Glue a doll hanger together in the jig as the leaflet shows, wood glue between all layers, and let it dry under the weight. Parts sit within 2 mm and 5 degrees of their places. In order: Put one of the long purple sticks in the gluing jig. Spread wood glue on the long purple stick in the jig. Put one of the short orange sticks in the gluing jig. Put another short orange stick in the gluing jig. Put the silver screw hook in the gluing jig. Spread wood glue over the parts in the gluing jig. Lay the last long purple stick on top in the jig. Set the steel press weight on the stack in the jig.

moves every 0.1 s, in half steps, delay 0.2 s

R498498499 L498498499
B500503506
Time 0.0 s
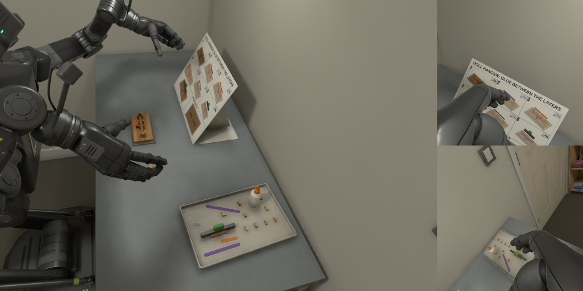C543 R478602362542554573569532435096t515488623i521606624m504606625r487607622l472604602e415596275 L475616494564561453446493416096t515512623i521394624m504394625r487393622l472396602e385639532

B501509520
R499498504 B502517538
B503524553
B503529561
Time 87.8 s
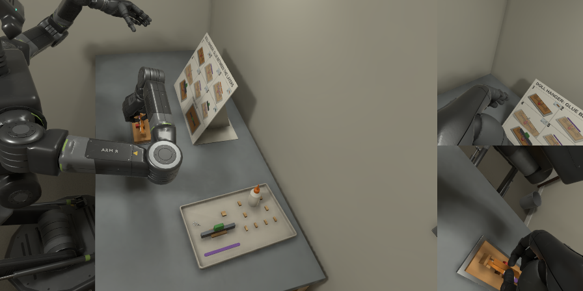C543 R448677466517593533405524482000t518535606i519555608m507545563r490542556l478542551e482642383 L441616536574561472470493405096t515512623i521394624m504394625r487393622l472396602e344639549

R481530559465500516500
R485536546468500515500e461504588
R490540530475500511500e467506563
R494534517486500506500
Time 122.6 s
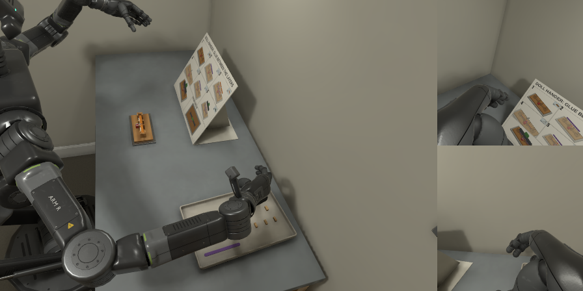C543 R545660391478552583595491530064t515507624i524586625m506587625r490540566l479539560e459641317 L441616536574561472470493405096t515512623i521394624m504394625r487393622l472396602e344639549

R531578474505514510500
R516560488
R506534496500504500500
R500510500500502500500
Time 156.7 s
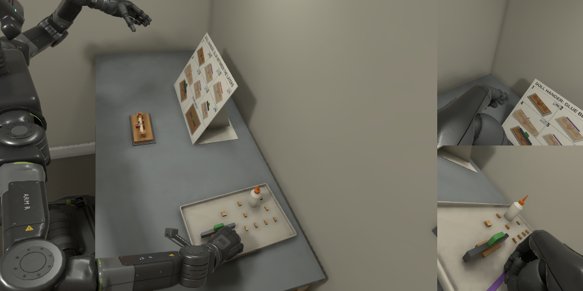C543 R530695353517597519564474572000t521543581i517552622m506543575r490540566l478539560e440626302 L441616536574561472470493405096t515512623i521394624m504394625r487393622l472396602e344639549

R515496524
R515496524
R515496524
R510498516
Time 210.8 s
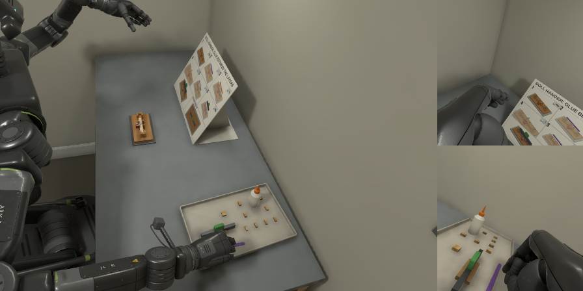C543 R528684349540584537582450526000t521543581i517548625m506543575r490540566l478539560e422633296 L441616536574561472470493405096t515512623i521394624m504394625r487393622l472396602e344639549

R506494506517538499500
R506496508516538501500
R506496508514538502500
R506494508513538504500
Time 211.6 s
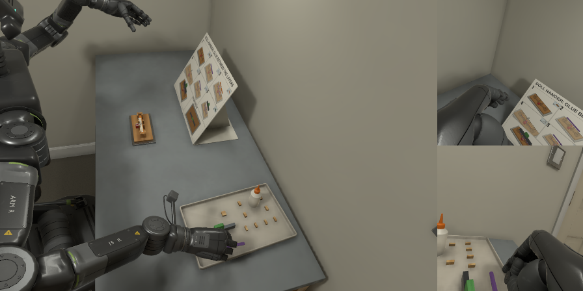C543 R532683351556578529582452471000t521543581i517548625m506543575r490540566l478539560e430624298 L441616536574561472470493405096t515512623i521394624m504394625r487393622l472396602e344639549

R508496509505540510500
R508496509505538510500
R508496509503540511500
R508498509500540513500
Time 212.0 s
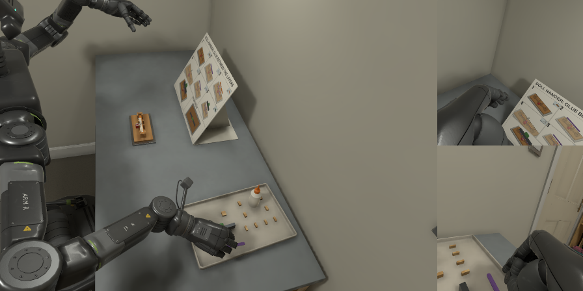C543 R533683352557580517574459447000t521543581i517548625m506543575r490540566l478539560e439625302 L441616536574561472470493405096t515512623i521394624m504394625r487393622l472396602e344639549

R510498509500540513500
R510500509498538514500
R510498507498538514500
R510498507497538516500
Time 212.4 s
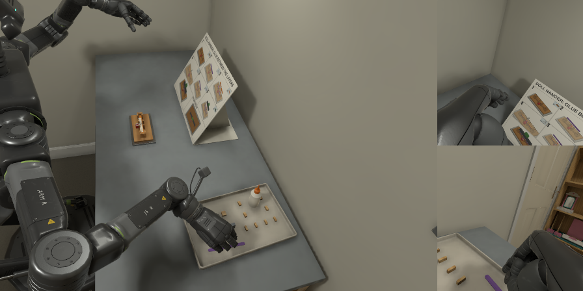C543 R535683353553585503560465428000t521543581i517548625m506543575r490540566l478539560e449628308 L441616536574561472470493405096t515512623i521394624m504394625r487393622l472396602e344639549

R510498507495538515500
R510502509494538517500
R511502510492538518500
R512502508492536518500
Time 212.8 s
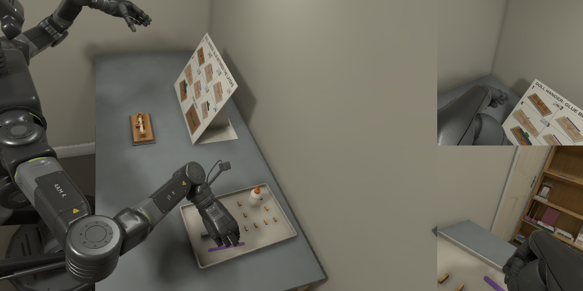C543 R537684354542590488543469415000t521543581i517548625m506543575r490540566l478539560e460630317 L441616536574561472470493405096t515512623i521394624m504394625r487393622l472396602e344639549

R510504507489534520500
R510506507489534520500
R512510508489534522500
R512514508488532519500
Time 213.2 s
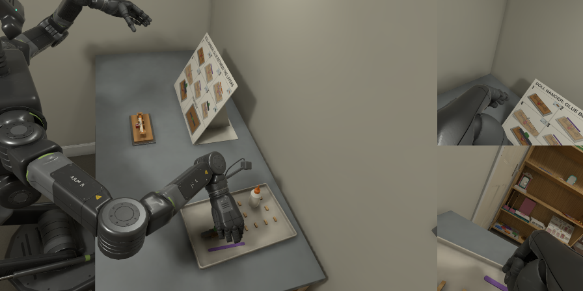C543 R539685355525593474525468409000t521543581i517548625m506543575r490540566l478539560e470632330 L441616536574561472470493405096t515512623i521394624m504394625r487393622l472396602e344639549

R509518505488526517500e530510569
R505520504491518514500e522508555
R502510501496510507500
hold
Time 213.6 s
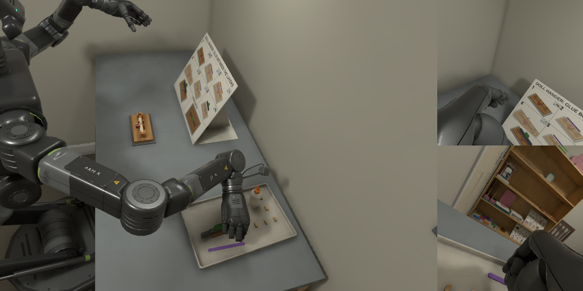C543 R541689356507593464511464407000t521543581i517548625m506543575r490540566l478539560e478634344 L441616536574561472470493405096t515512623i521394624m504394625r487393622l472396602e344639549

hold
R498498499
hold
hold
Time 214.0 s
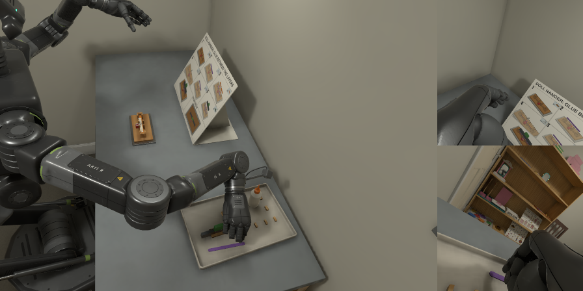C543 R541690356504593463509463408000t521543581i517548625m506543575r490540566l478539560e479635348 L441616536574561472470493405096t515512623i521394624m504394625r487393622l472396602e344639549

hold
R498502499
R500506500
R501510498
R500510500
R498508499
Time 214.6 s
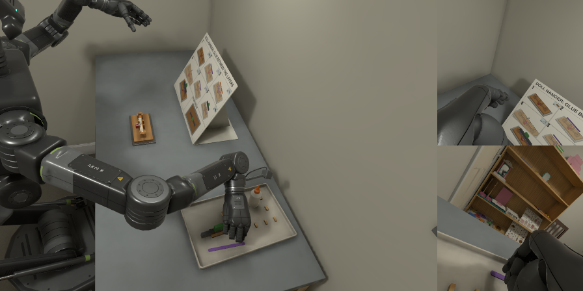C543 R541691356504593463509463408000t521543581i517548625m506543575r490540566l478539560e479635348 L441616536574561472470493405096t515512623i521394624m504394625r487393622l472396602e344639549

R498506499500500500500
R498506499
R498506499
R498506499
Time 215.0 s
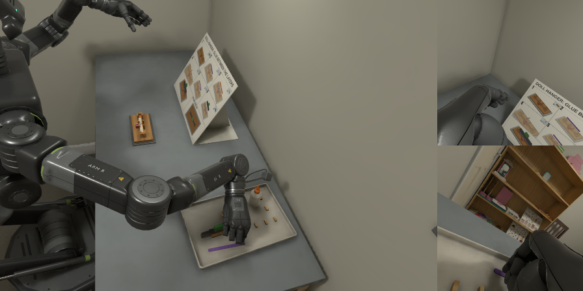C543 R541693356504593463509463408000t521543581i517548625m506543575r490540566l478539560e479636349 L441616536574561472470493405096t515512623i521394624m504394625r487393622l472396602e344639549

R498506499
R498508499
R498496499
hold
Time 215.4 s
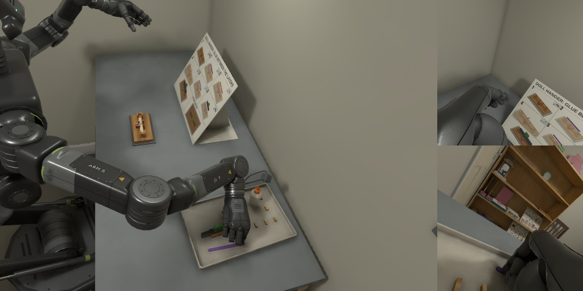C543 R541695356504593463509463408000t521543581i517548625m506543575r490540566l478539560e479637349 L441616536574561472470493405096t515512623i521394624m504394625r487393622l472396602e344639549

Ri500499500
hold
hold
hold
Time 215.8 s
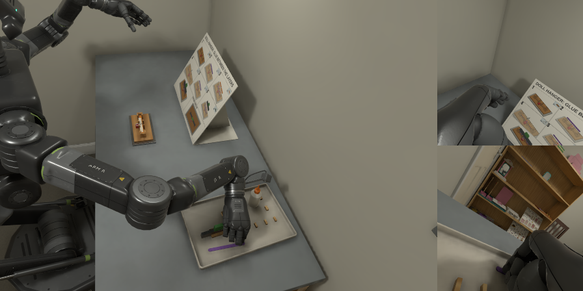C543 R541695356504593463509463408000t521543581i517548625m506543575r490540566l478539560e479637349 L441616536574561472470493405096t515512623i521394624m504394625r487393622l472396602e344639549

R501498504
R505498510
R509498518
R510498522
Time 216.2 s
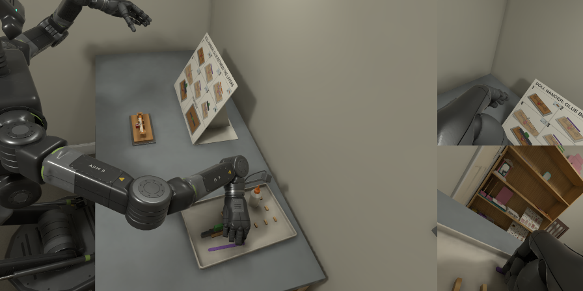C543 R541694356504593463509463408000t521543581i517548624m506543575r490540566l478539560e479637349 L441616536574561472470493405096t515512623i521394624m504394625r487393622l472396602e344639549

R511498525
R511498525
R511498525
R512498523500500500500
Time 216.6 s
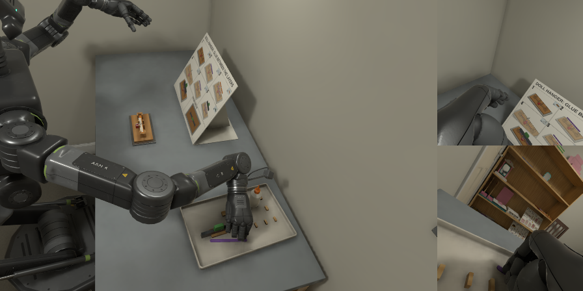C543 R543695360503593463509463408000t521543581i517548625m506543575r490540566l478539560e481638354 L441616536574561472470493405096t515512623i521394624m504394625r487393622l472396602e344639549

R508498513
R503498505
hold
hold
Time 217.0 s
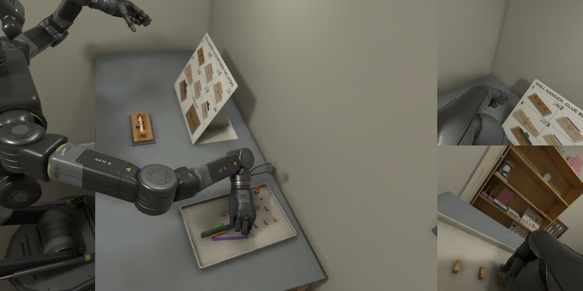C543 R546694365503593463509462408000t521543581i517548625m506543575r490540566l478539560e482639360 L441616536574561472470493405096t515512623i521394624m504394625r487393622l472396602e344639549

hold
Ri500499499
R499500497
Ri501497499
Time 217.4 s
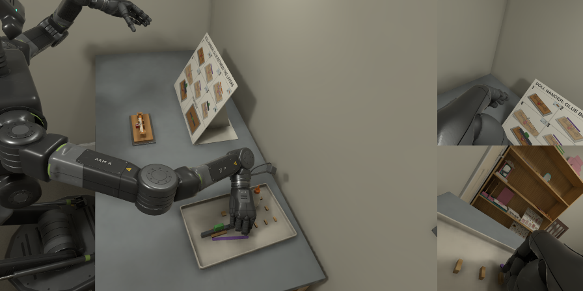C543 R546694365503593463509463408000t521543581i517548625m506543575r490540566l478539560e482639360 L441616536574561472470493405096t515512623i521394624m504394625r487393622l472396602e344639549

Ri500498500
hold
Ri500497499
Ri500500499
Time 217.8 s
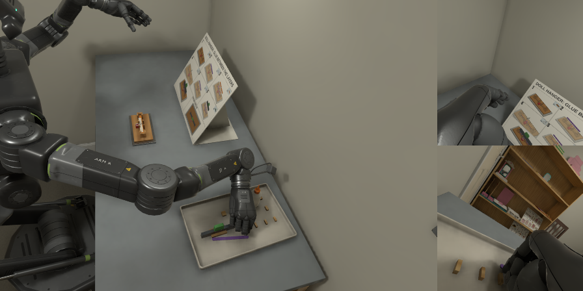C543 R546694365504593463509462408000t521543581i517547624m506543575r490540566l478539560e482639359 L441616536574561472470493405096t515512623i521394624m504394625r487393622l472396602e344639549

R497492497502500501500
R495478496506500500500i500499500
R494472494515500501500i500501501
R489476488527500502500
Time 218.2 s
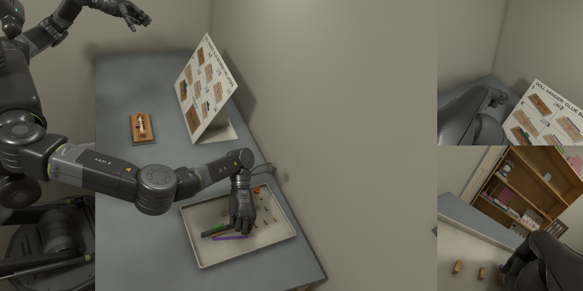C543 R546694364503593463509463407000t521543581i518547623m506543575r490540566l478539560e482639359 L441616536574561472470493405096t515512623i521394624m504394625r487393622l472396602e344639549

R485484482537500503500
R483488480541500505500
R487490483539500504500
R489492488530500504500
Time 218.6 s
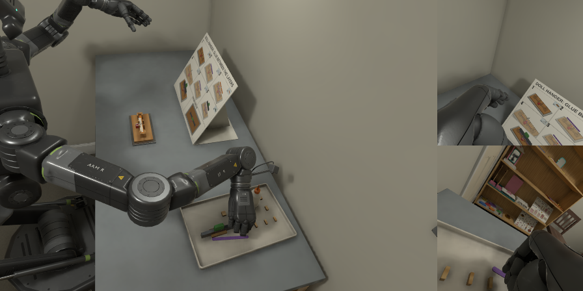C543 R544690363502598482509482402000t521543581i517548624m506543575r490540566l478539560e480635350 L441616536574561472470493405096t515512623i521394624m504394625r487393622l472396602e344639549

R492494493518500502500
R495496496
R498496499502500501500
hold
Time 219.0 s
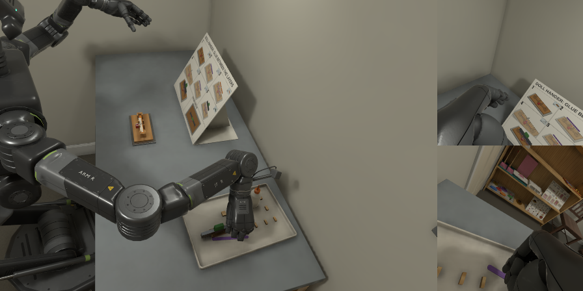C543 R542689361500600500509500400000t521543581i517548624m506543575r490540566l478539560e476634340 L441616536574561472470493405096t515512623i521394624m504394625r487393622l472396602e344639549

hold
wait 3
R496496501
hold
hold
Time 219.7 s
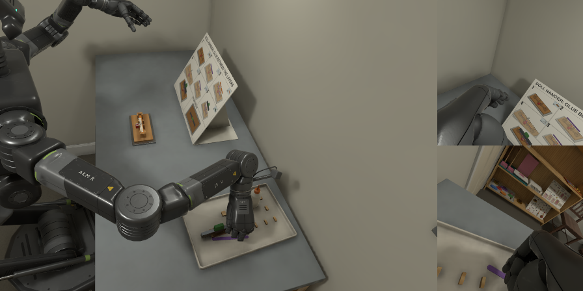C543 R542689361500600500509500400000t521543581i517548624m506543575r490540566l478539560e476634340 L441616536574561472470493405096t515512623i521394624m504394625r487393622l472396602e344639549

R498498499
hold
Ri500501500
Rt499501507i498509502
Rt498492529i497528505
Rt495468542i497544502
Rt495449533i500543498l501500499
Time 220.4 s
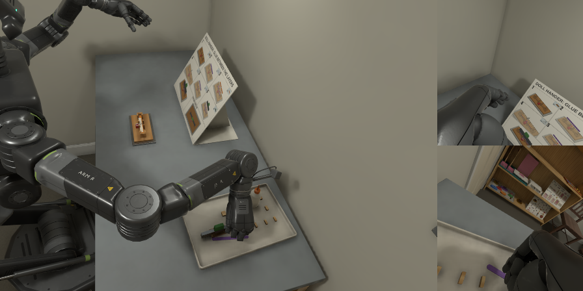C543 R542689361500600500509500400000t521544581i517548624m506543575r490540566l478539560e476634340 L441616536574561472470493405096t515512623i521394624m504394625r487393622l472396602e344639549

Rt497456514i501531495
Rt499473500
hold
hold
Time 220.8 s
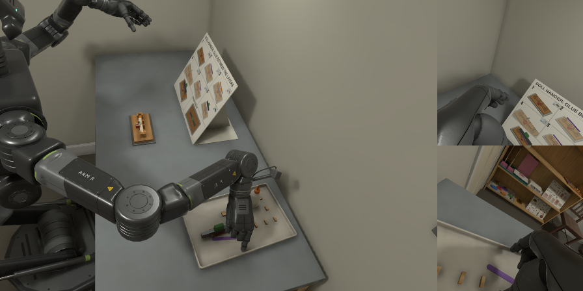C543 R542689361500600500509500400058t516498626i515598626m506543575r490540566l478538560e476634340 L441616536574561472470493405096t515512623i521394624m504394625r487393622l472396602e344639549

R498494499500492500500t500504501i500497501
R498490499500484500500t499510501i499491502e495488488
R498488499500472500500t499514500i499489501
R499488502500464500500t500511497i500488499
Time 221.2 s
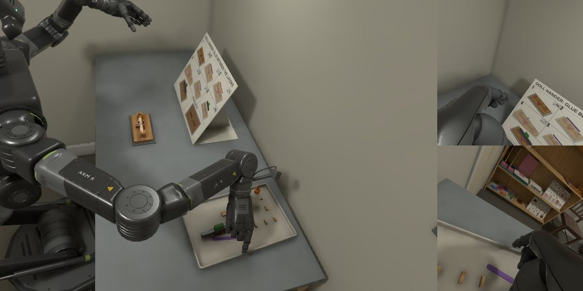C543 R542689361500600500511500401070t516490624i515605624m506543575r490540566l478538559e476634340 L441616536574561472470493405096t515512623i521394624m504394625r487393622l472396602e344639549

R498492499500460500500t500510492i500490493
R498492499500460500500t500511485i500488486
R498494499500460500500t501510485i501489484
R499494502503460499500t501511490i501490489
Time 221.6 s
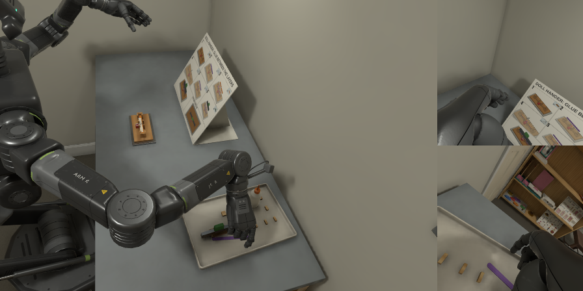C543 R542688361500600500533500406045t515506621i515588623m506543575r490540566l478538559e473632335 L441616536574561472470493405096t515512623i521394624m504394625r487393622l472396602e344639549

R499496502503458499500t502512496i502490496
R498496499500458500500t501510499i501490500
R498496499500460500500t501509500i502488500
R498496499500460500500i500495500
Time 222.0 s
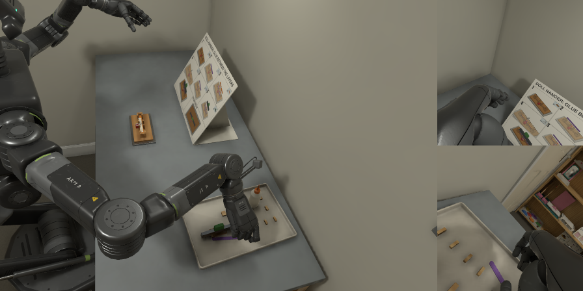C543 R542687362500600500558500418023t517520607i516574608m506543575r490540566l478538559e469631328 L441616536574561472470493405096t515512623i521394624m504394625r487393622l472396602e344639549

R497496501500460500500t500504500i500495500
R498496499501460498500t500501500i500499500
R500496500501460498500t500496499i501495499m500500499r500500499l500501499
R499496502502460501500t500498499i500499499m500501500r501500500l500501500
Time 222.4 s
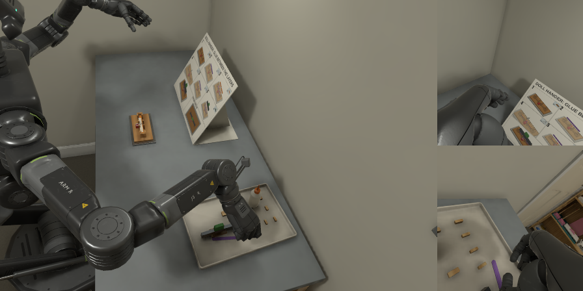C543 R542687361499600500578500438009t517530607i518564608m506543574r490540566l478538559e465630323 L441616536574561472470493405096t515512623i521394624m504394625r487393622l472396602e344639549

R499496502502460501500t500501500
R498496499500460500500t500503499i500498499m500500499r500500499l501500500
R498496499501460498500t500501500i500500501m500499500r499500500l501500501
R498496499501460498500t500501500i500499500
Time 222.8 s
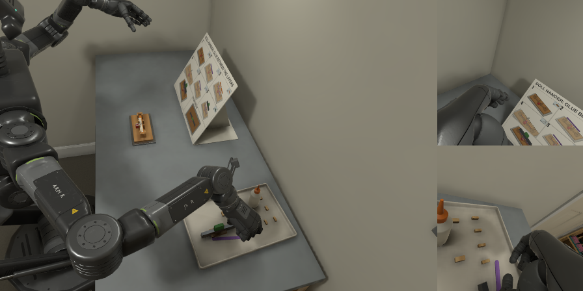C543 R543687362499600500592501462010t517528606i518562607m506544574r491540566l478539559e461629318 L441616536574561472470493405096t515512623i521394624m504394625r487393622l472396602e344639549

R497498501500460500500t500503499i500498499m500500499r500500499l500500499
R497498501500460500500t500501500i500500499m500501500r500500501l500499500
R499498502500458500500t500501500i500501500
R498498499502460501500t500500501r500500501l500500501
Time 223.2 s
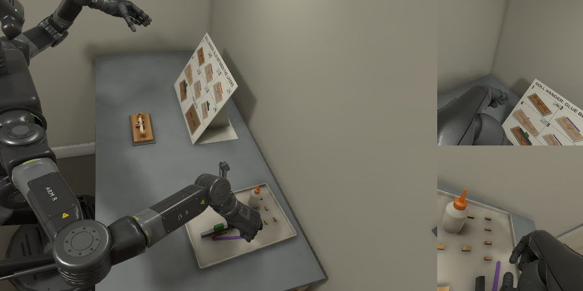C543 R542687362500600500599500489006t517531606i518561607m506543574r490540566l479539559e457629314 L441616536574561472470493405096t515512623i521394624m504394625r487393622l472396602e344639549

R498498499503460499500i500501501m500500501
R498498499501460498500
R498496499500458500500
R500496500500458500500
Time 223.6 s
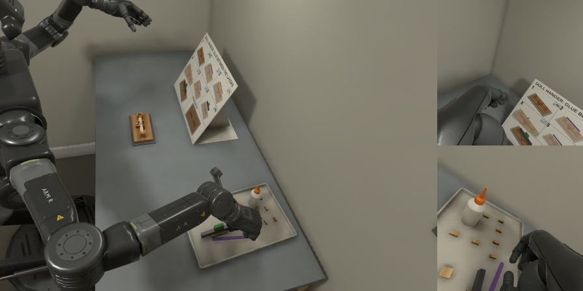C543 R543687362499600500599501517006t517532606i518562607m506544574r490540566l478539560e455628312 L441616536574561472470493405096t515512623i521394624m504394625r487393622l472396602e344639549

R500498500500460500500
R497500501501460498500
R497500501500458500500
R498500499500458500500
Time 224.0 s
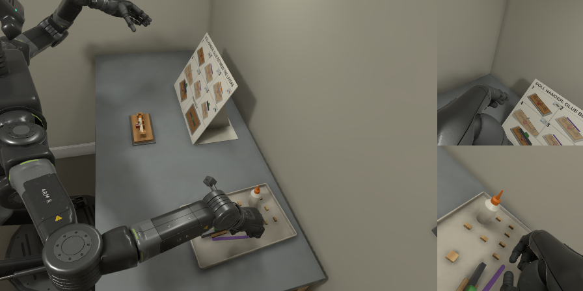C543 R543687362499600500590500544006t517532606i518562608m506544574r490540566l478539560e455628312 L441616536574561472470493405096t515512623i521394624m504394625r487393622l472396602e344639549

R499500502500458500500
R497500501500460500500
R497500501500460500500
R498500499501460498500e520500517
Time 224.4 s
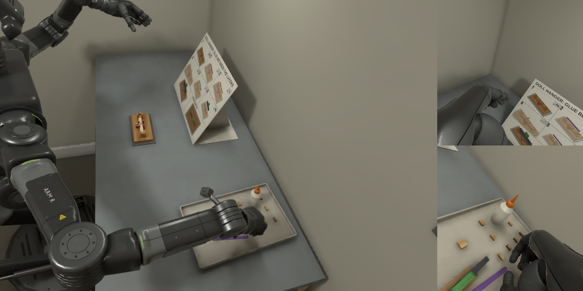C543 R543688362499600500574500567006t517532606i518562608m506544574r490540566l478539560e456629314 L441616536574561472470493405096t515512623i521394624m504394625r487393622l472396602e344639549

R497500501501458498500
R500500500500458500500
R497504501500458500500
R499504502500460500500
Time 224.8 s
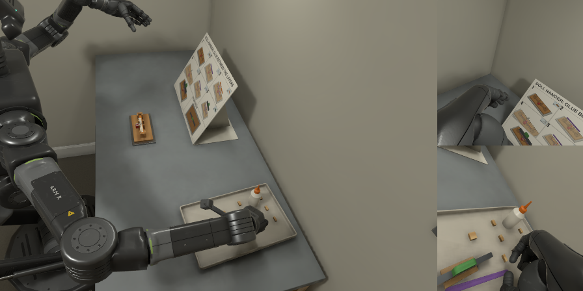C543 R543688362500600500553500585006t517532606i518562608m506544574r490540566l478539560e460629317 L441616536574561472470493405096t515512623i521394624m504394625r487393622l472396602e344639549

R497504501498460499500
R498504499498460499500
R498508499500460500500
R497510501500460500500
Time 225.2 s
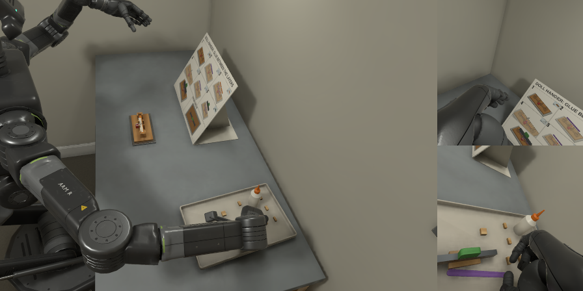C543 R543690362500600500527500596006t517532606i518562608m506544574r490540566l478539560e465632323 L441616536574561472470493405096t515512623i521394624m504394625r487393622l472396602e344639549

R497514501500466500500
R497514501500476500500
R498508499500486500500
hold
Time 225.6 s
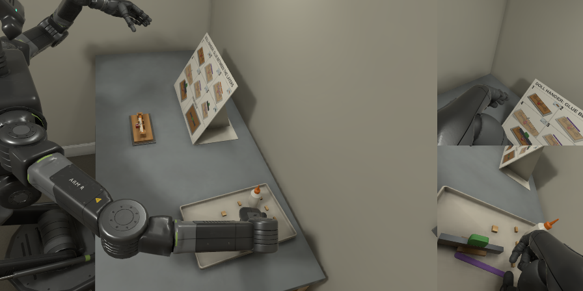C543 R543692362500600500501500600006t517532606i518562608m506544574r490540566l478539560e471634332 L441616536574561472470493405096t515512623i521394624m504394625r487393622l472396602e344639549

hold
hold
R497500501
R497504501498502499500
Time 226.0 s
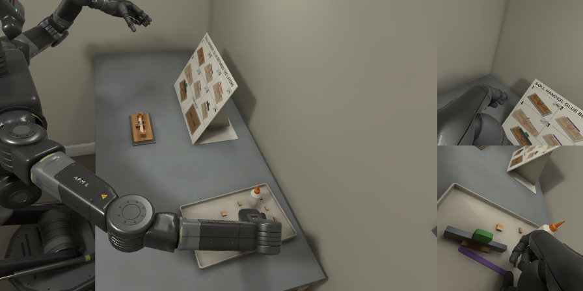C543 R543694362500600500494500600006t517532606i518562608m506544574r490540566l478539560e473635335 L441616536574561472470493405096t515512623i521394624m504394625r487393622l472396602e344639549

R497508501
R496508499
R496508499
R498506499
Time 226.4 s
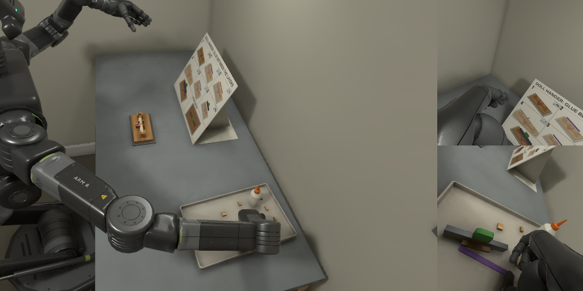C543 R543695362500600499495501600006t517532606i518562608m506544574r490540566l478539560e473635334 L441616536574561472470493405096t515512623i521394624m504394625r487393622l472396602e344639549

R497506501
R497506501
R497508501
R498508499
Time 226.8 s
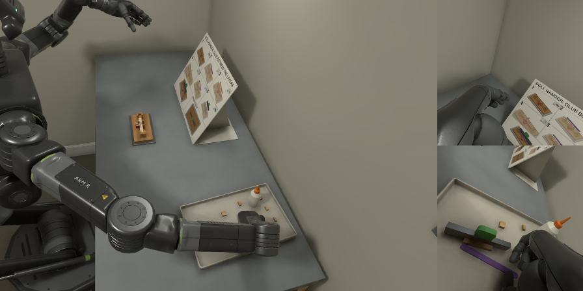C543 R543697362500600499495501600006t517532606i518562608m506544574r490540566l478539560e473636335 L441616536574561472470493405096t515512623i521394624m504394625r487393622l472396602e344639549

R498508499
R498506499
R498496499
hold
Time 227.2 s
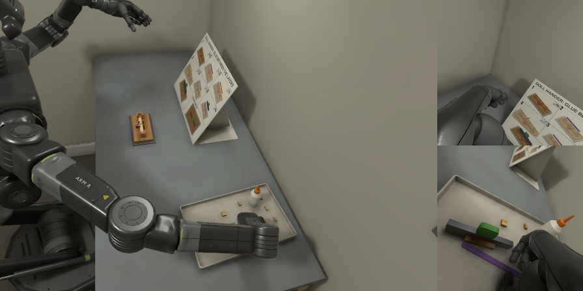C543 R543699362500600500495500600006t517532606i518562607m506544574r490540566l478539560e473637335 L441616536574561472470493405096t515512623i521394624m504394625r487393622l472396602e344639549

hold
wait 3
Rt500503500i500497500
Rt500505500i500495500
Ri500495500
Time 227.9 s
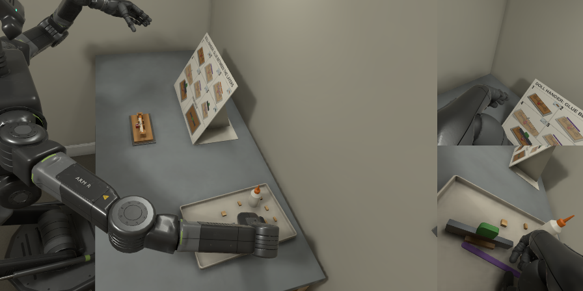C543 R543699362500600500495500600006t517532606i518562608m506544574r490540566l478539560e473637335 L441616536574561472470493405096t515512623i521394624m504394625r487393622l472396602e344639549

Ri500495500
Ri501495500
Rt500497499i500499499
Rt501501498i501497498m500500499r500500498l501500499
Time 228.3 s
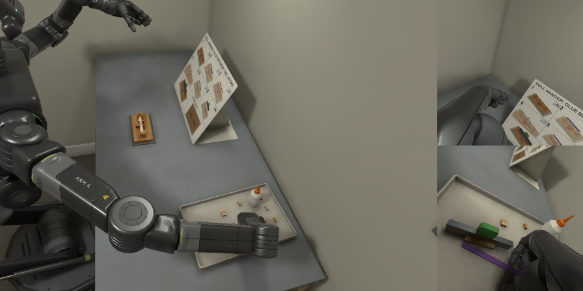C543 R543699362500600500495500600000t517536607i518557608m506544574r490540566l478539560e473637335 L441616536574561472470493405096t515512623i521394624m504394625r487393622l472396602e344639549

Rt501504497i501496497m500500497r500500497l501500497
R497494501t501507497i501493497r500500497
R497488501m500500497r500500497l501500497
R497480501m500500497r500500497l501500497
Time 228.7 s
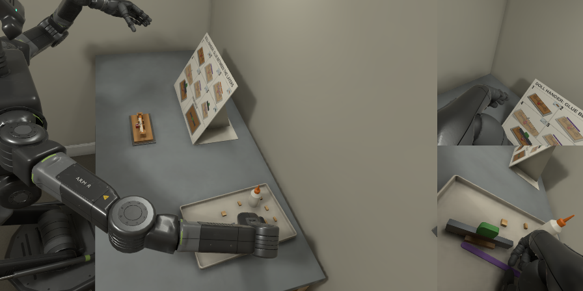C543 R543699362500600499495501600000t518535606i519555607m506544573r490540565l479539559e473637335 L441616536574561472470493405096t515512623i521394624m504394625r487393622l472396602e344639549

R497468501t501507496m500500497r500500497
R497464501m500500497r500500497l500500498
R498474499m500500497r500500497l500500498
R496488501
